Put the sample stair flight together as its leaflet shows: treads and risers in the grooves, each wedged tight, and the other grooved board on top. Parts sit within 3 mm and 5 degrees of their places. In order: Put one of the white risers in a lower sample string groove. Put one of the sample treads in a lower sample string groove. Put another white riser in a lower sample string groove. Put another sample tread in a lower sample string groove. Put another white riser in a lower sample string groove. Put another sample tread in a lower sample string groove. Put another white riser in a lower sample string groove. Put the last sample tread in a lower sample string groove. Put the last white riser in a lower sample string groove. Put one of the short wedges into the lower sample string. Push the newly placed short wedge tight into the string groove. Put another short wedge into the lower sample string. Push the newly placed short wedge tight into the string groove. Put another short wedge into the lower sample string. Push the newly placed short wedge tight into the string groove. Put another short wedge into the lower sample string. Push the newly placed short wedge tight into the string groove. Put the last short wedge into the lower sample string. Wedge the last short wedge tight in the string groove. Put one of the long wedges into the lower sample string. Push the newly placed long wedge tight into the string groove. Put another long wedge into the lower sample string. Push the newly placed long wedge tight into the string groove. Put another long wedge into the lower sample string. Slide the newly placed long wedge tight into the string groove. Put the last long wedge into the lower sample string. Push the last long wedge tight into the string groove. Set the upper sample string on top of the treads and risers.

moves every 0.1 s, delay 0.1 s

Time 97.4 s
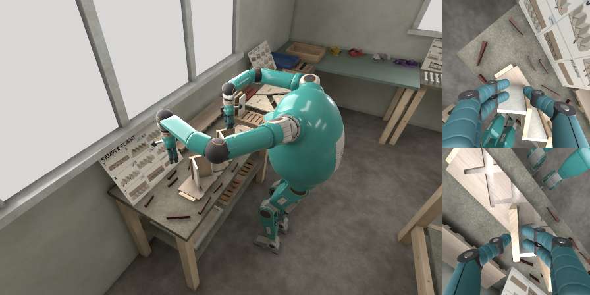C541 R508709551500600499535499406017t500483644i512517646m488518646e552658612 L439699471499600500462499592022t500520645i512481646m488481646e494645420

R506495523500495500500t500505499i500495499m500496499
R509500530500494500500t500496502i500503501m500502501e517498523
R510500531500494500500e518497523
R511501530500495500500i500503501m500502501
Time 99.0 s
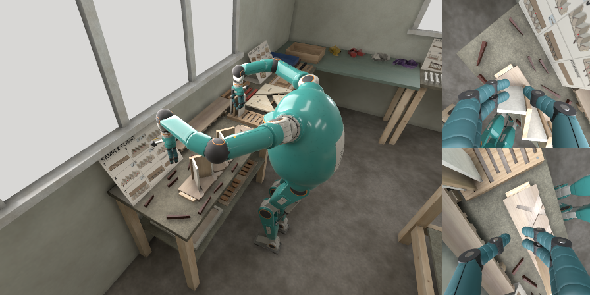C541 R525708603500600499562499422018t500482646i512517647m488517646e588656642 L439699471499600500462499592022t500520645i512481646m488481646e494646420

R510501530501495500500
R511501530500495500500
R510500530500495500500
R510500530501495500500
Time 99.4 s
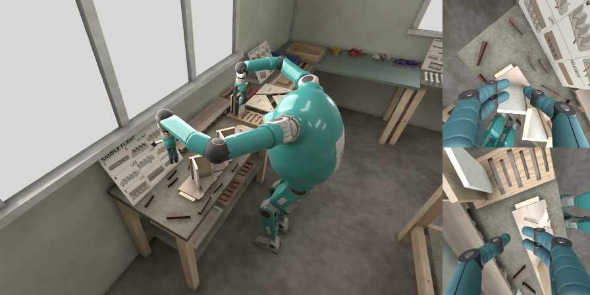C541 R530709617500600500568500427018t500482646i512517647m488517646e598655646 L439699471499600500462499592022t500520645i512481646m488481646e494646420

R510500530501495500500
R510501530500495500500
R509501530500495500500
R509501531501495500500
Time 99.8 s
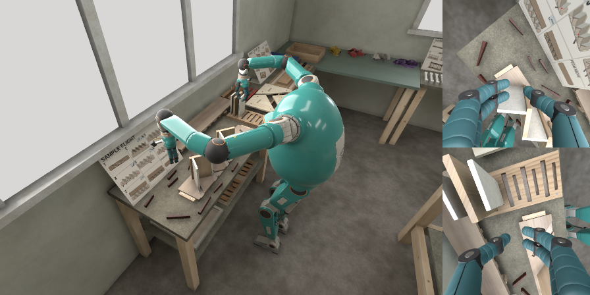C541 R534709630500600500574500433018t500482646i512517647m488517646e606654648 L439699471499600500462499592022t500520645i512481646m488481646e494646420

R509500531501495500500
R508500531500495500500
R507501530500494500500
R504501529501493500500
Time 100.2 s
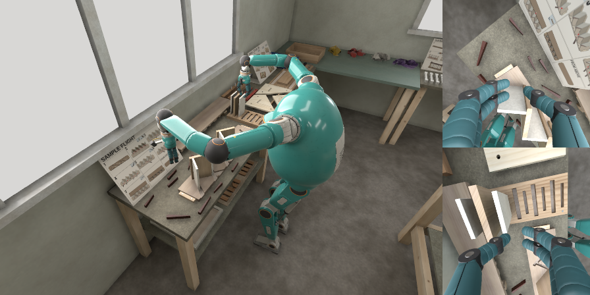C541 R537709642500600500579500438018t500482646i512517647m488517646e611654648 L439699471499600500462499592022t500520645i512481646m488481646e494646420

R500502528501492500500e500497500
R497504519501493499500
R497506509501494500500
R498504503
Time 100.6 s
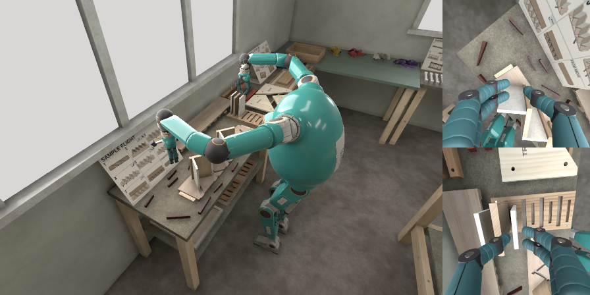C541 R537711652501600501586500448018t500482646i512517647m488517646e611654649 L439699471499600500462500592022t500520645i512481646m488481646e494646420

hold
R500500500
hold
hold
hold
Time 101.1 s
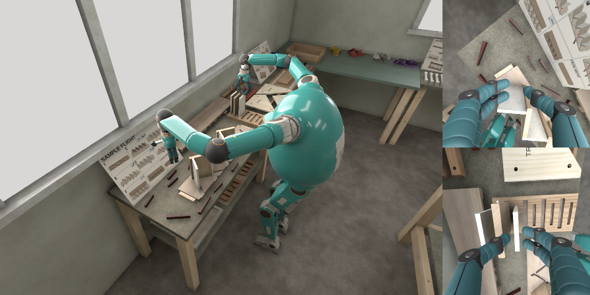C541 R537711653500600501586500449018t500482646i512517647m488517646e611654649 L439699471499600500462499592022t500520645i512481646m488481646e494646420

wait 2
R500506500
R501512499
R501513499
R501512500
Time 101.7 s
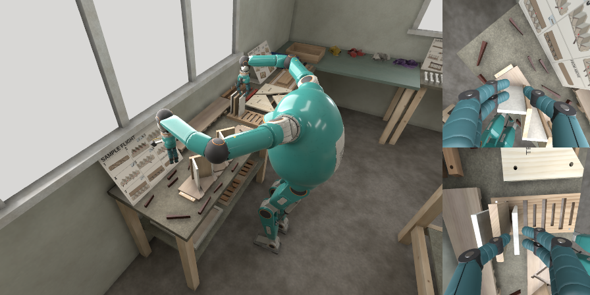C541 R537715653500600501586500449018t500482646i512517647m488517646e612656649 L439699471499600500462500592022t500520645i512481646m488481646e494646420

R501510500
R500508499
R500505500
R500502500
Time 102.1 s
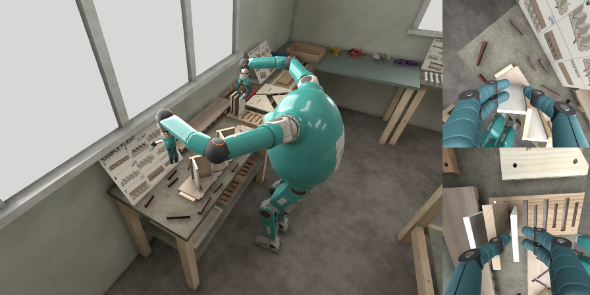C541 R537719652500600501586500449018t500482646i512517647m488517646e612657649 L439699471499600500462499592022t500520645i512481646m488481646e494646420

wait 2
R499500501t500505500i500495500m500496500
R498500501
Rt500505500i500495500m500495500
Rt500505500i500494500m500495500
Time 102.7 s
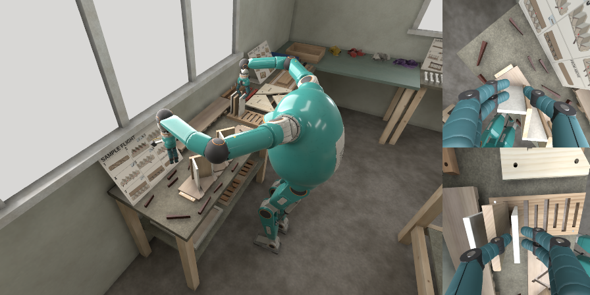C541 R537719653500600501586500449011t500486646i512514647m488514646e611657649 L439699471499600500462500592022t500520645i512481646m488481646e494646420

Rt500505500i500495500m500495500
Rt500501500i500499500m500495500
Rt500506497i500495497m500496498
Rt500515492i500488494m500490495
R500499500t500524486i500482491m500484491
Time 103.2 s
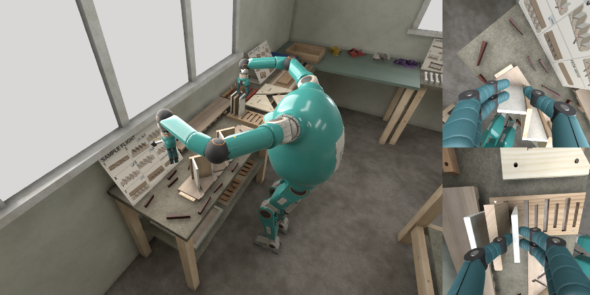C541 R537719653500600501586500449007t500487646i512511647m488511647e611657649 L439699471499600500462499592022t500520645i512481646m488481646e494646420

R501491499499500499500t500525486i500481491m500482491
R502482496t500524487
R501479489500500499500t500523487
R497479480499500498500
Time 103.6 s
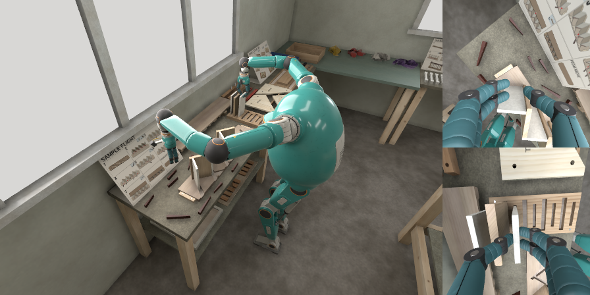C541 R537715652501600500586499449004t500490645i512511646m488511646e611656649 L439699471499600500462500592022t500520645i512481646m488481646e494646420

R489487469
R482496461499500498500
R479500457
R479499455499499499500e471501493
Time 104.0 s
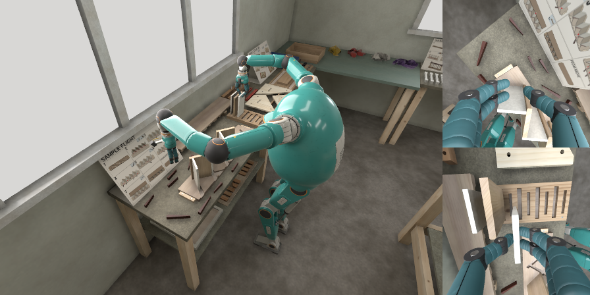C541 R532709637504600499586496449004t500490645i512511646m488511646e602656647 L439699471499600500462500592022t500520645i512481646m488481646e494646420

R484500455499495499500
R490500453499490499500
R497500456499486500500
R502500459500484500500
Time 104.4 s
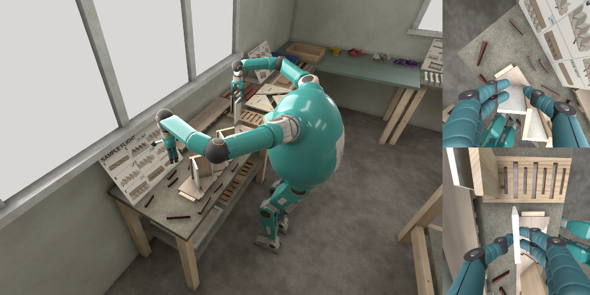C541 R526710619505600499590495456004t500490645i512511646m488511646e593656644 L439699471499600500462500592022t500520645i512481646m488481646e494646420

R504500460500482500500
R503500460499482500500
R502500460499483500500
R503500460500483500500
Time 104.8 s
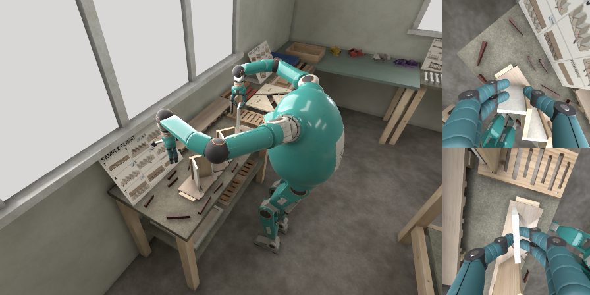C541 R527709599505600500599495484004t500490645i512511646m488511646e584658640 L439699471499600500462500592022t500520645i512481646m488481646e494646420

R504500461500482500500e479499489
R504500461499482500500e478499487
R503499460499483500500
R502500460500483500500
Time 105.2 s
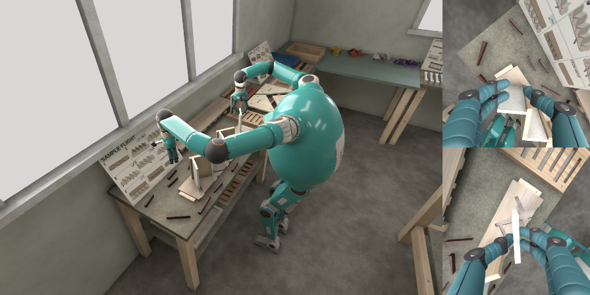C541 R529710583505600501600495508004t500490645i512511646m488511646e577658637 L439699471500600500462500592022t500520645i512481646m488481646e494646420

R497502460500484500500
R490504463499486500500
R483505474499491500500
R481506486
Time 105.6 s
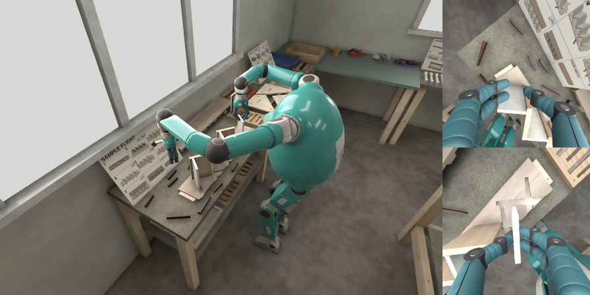C541 R527710566504600502595495532004t500490645i512511646m488511646e565660627 L439699471499600500462500592022t500520645i512481646m488481646e494646420

R488504494
hold
R500499500
hold
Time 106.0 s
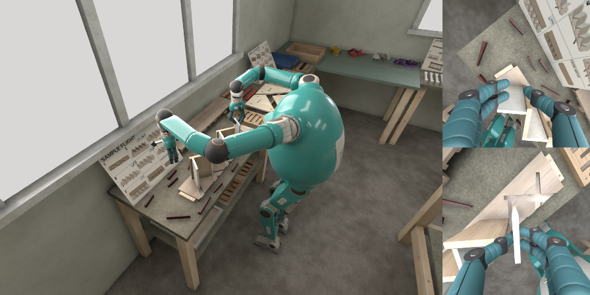C541 R522712562505600502594495535004t500490645i512511646m488511646e560661623 L439699471499600500462500592022t500520645i512481646m488481646e494646420

hold
hold
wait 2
R495505499
R490509497501500501500
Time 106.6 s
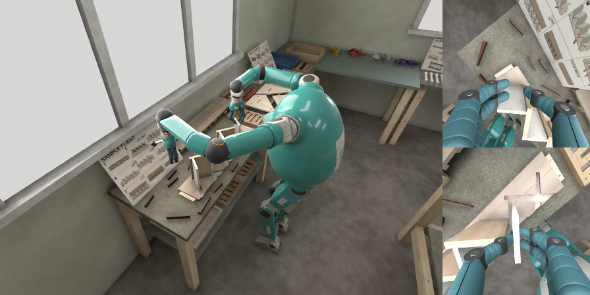C541 R522712562504600502594495534004t500490645i512511646m488511646e560661622 L439699471499600500462499592022t500520645i512481646m488481646e494646420

R491511497
R494511499
R497509502
R497506505
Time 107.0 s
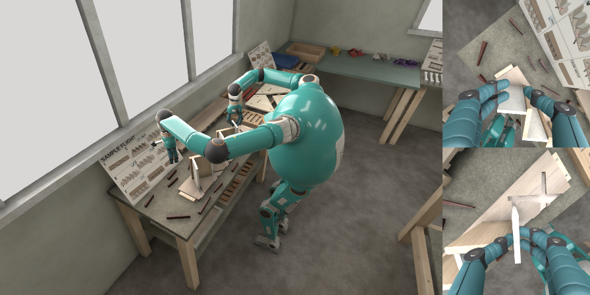C541 R518717561504600503594496534004t500490645i512511646m488511646e559664621 L439699471499600500462500592022t500520645i512481646m488481646e494646420

R496502508
R496500509
R497501507
R498503504
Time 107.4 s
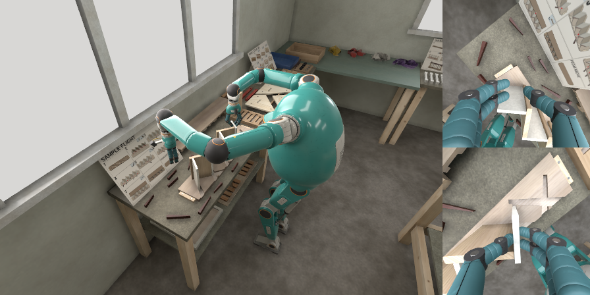C541 R517718564504600503594496534004t500490645i512511646m488511646e560664622 L439699471499600500462499592022t500520645i512481646m488481646e494646420

R499503501
R499502500
R500502500
hold
Rt500522488m500481491
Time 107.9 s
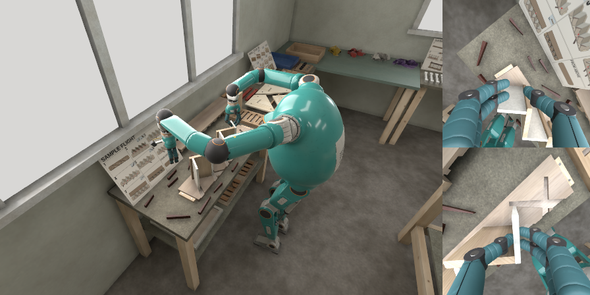C541 R516719565504600503594496534004t500490644i512511646m488511646e560664622 L439699471499600500462500592022t500520645i512481646m488481646e494646420

R500502500
Rt500517492i500485494m500486494
Rt500506497i500495498m500495498
Rt500499500i500501500m500501500
Rt500498500i500502500m500502500
Rt500497500i500503500m500503500
Rt500496500i500504500m500504500
Rt500493500i500506500m500506500
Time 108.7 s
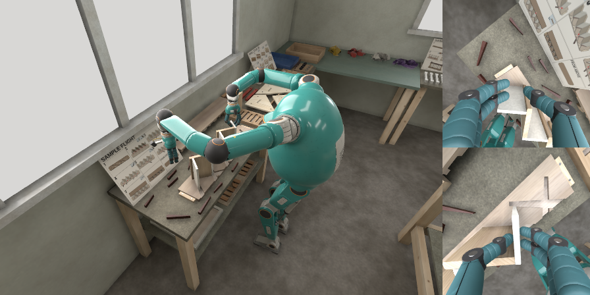C541 R516720565504600503594496534010t500487645i512514647m488514646e560664622 L439699471499600500462500592022t500520645i512481646m488481646e494646420

hold
hold
hold
hold
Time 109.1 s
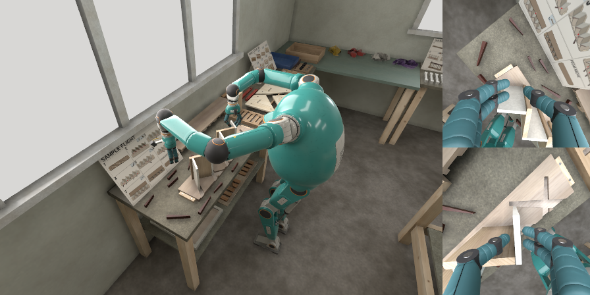C541 R516720565504600503594496534021t500480645i512519647m488519646e560664622 L439699471499600500462499592022t500520645i512481646m488481646e494646420

hold
hold
R500488500t500499500i500501500m500501500
R499476500
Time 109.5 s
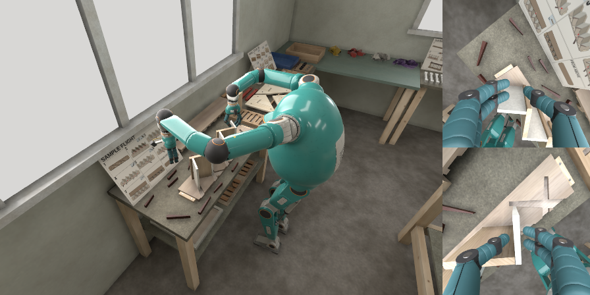C541 R516719565504600503594496534022t500480645i512519647m488519646e560663622 L439699471499600500462500592022t500520645i512481646m488481646e494646420

R496472498500501500500
R494477498
R496486510500504500500
R501495525500508500500t500500501
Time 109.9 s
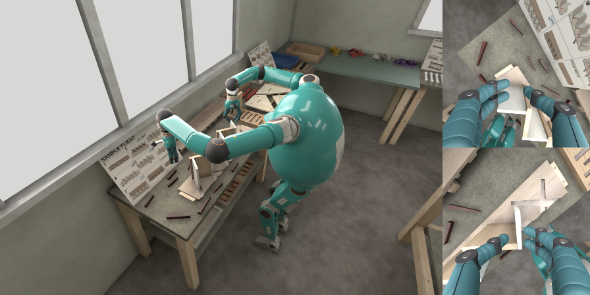C541 R514708565504600502594496533023t500479645i512520647m488520646e560658622 L439699471499600500462499592022t500520645i512481646m488481646e494646420

R505499533500509501500e520496520
R507500533500508501500
R508500533500508500500
R508501532500508500500
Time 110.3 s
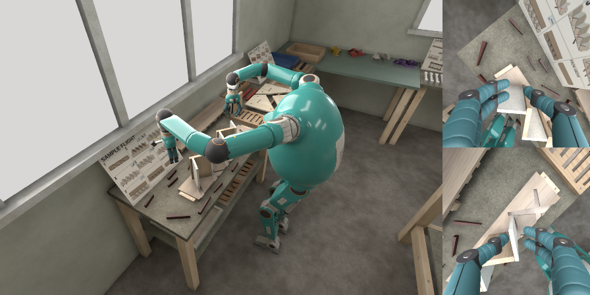C541 R517708579503600502598497520024t500479646i512520647m488520646e569657631 L439699471499600500462499592022t500520645i512481646m488481646e494646421

R508500532500507500500
R509500532500507500500
R509500532500507500500
R509501532500507501500
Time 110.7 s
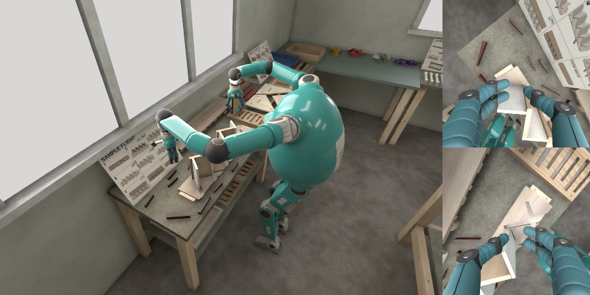C541 R521708593503600501600497509023t500479646i512520647m488520646e579657638 L439699471499600500462499592022t500520645i512481646m488481646e494646420

R509501532500507501500
R509501532500508500500
R508500532500508500500
R508500532500507500500
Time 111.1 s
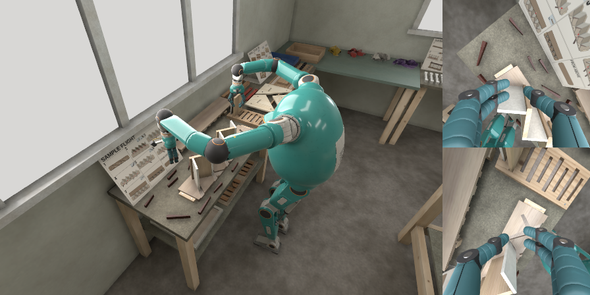C541 R524708606502600501600498499023t500479646i512520647m488520646e587657642 L439699471499600500462499592022t500520645i512481646m488481646e494646420

R508500532500507500500e520494507
R508501532501508500500
R507501532501508501500
R506501533500508501500
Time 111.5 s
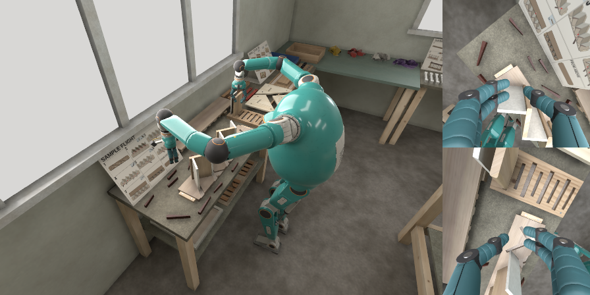C541 R528708620502600501599498487023t500479646i512520647m488520646e596655645 L439699471499600500462499592022t500520645i512481646m488481646e494645420

R506500533500508501500
R506500532500508500500
R506501532500509500500
R505501533501509500500
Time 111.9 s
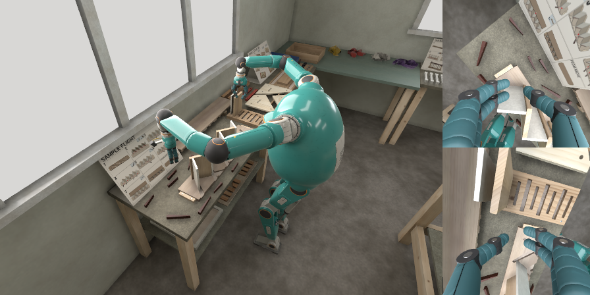C541 R530708635501600500597499475023t500479646i512520647m488520646e603655647 L439699471499600500462499592022t500520645i512481646m488481646e494645420

R502501533501509500500
R500501533500510500500
R500501533500510501500
R500501532501510501500
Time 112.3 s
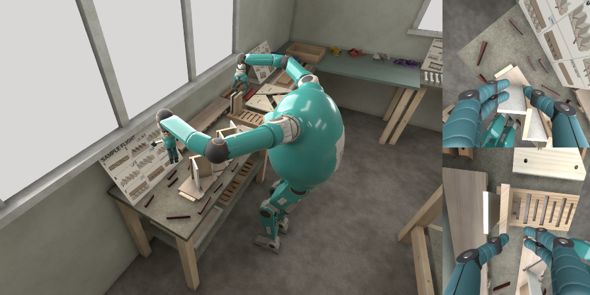C541 R532709649501600500592499461023t500479646i512520647m488520646e605655648 L439699471499600500462499592022t500520645i512481646m488481646e494645420

R500504525501509500500
R499507515501506500500
R499505508
hold
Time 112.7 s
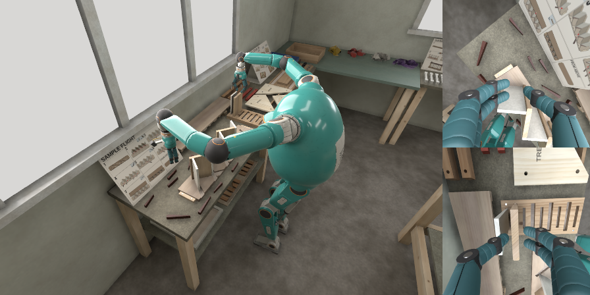C541 R532711660501600501586500450023t500479646i512520647m488520646e605656647 L439699471499600500462500592022t500520645i512481646m488481646e494645420

R500500500500500500500
hold
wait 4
R501506499
R502513498e503501501
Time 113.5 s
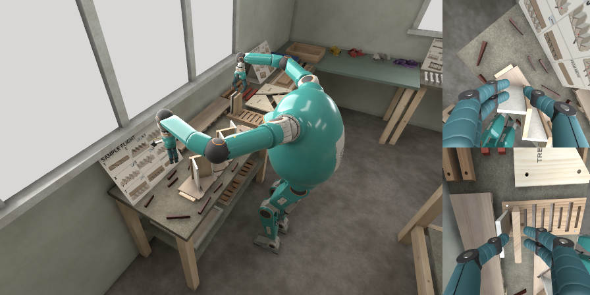C541 R531711661501600501586500449023t500479646i512520647m488520646e604656647 L439699471499600500462500592022t500520645i512481646m488481646e494645420

R502514498
R501512499
R501511500
R500509500
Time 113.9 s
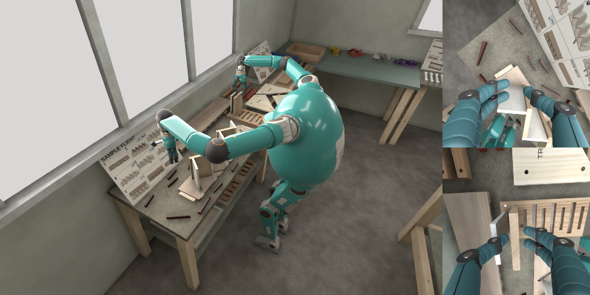C541 R532717660501600501586500449023t500479646i512520647m488520646e606658648 L439699471499600500462499592022t500520645i512481646m488481646e494646420

R500505500
hold
hold
hold
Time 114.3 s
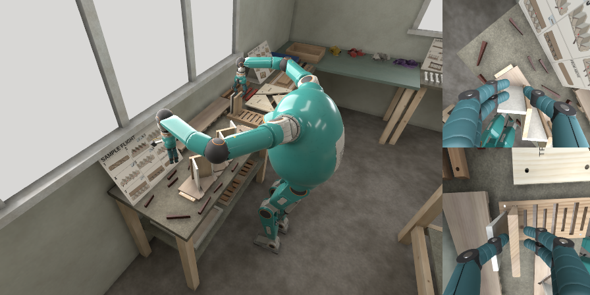C541 R532719660501600501586500449023t500479646i512520647m488520646e606658648 L439699471499600500462499592022t500520645i512481646m488481646e494646420

R499500501t500506500i500495500m500496500
R498500502
R498500501t500506500i500495500m500496500
Rt500506500i500495500m500496500
Rt500506500i500495500m500496501
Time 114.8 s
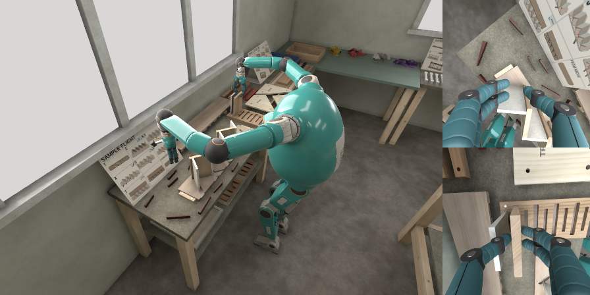C541 R532719661501600501586500449014t500485646i512516647m488516646e605659648 L439699471499600500462500592022t500520645i512481646m488481646e494646420

Rt500501499i500500499m500496500
R500500500t500506497i500495498m500497499
Rt500516492i500488495m500490495
Rt500525487i500481492m500484492
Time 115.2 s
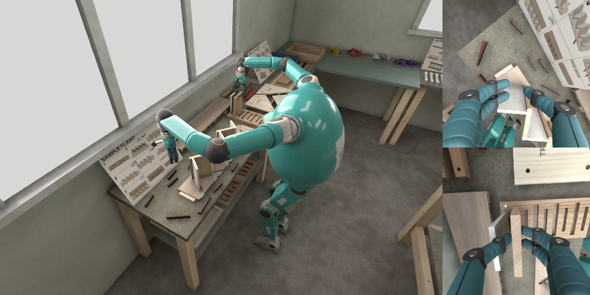C541 R532719661501600501586500449011t500486646i512515647m488515647e605659648 L439699471499600500462500592022t500520645i512481646m488481646e494646420

Rt500526486i500480491m500482491
R500498499
R501490498t500524487i500480491m500482492
R503481495
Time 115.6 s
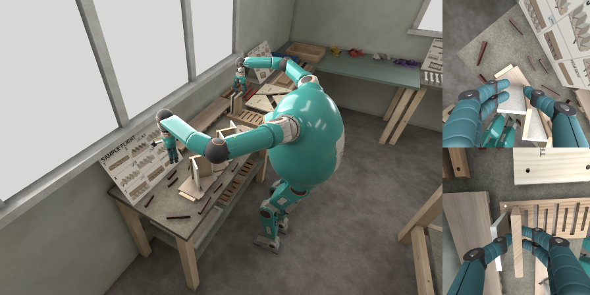C541 R532719660501600501586500449009t500488645i512514646m488514646e605659648 L439699471499600500462500592022t500520645i512481646m488481646e494646420

R501477488499500499500
R496479479498500497500
R487487468
R480495459499501499500
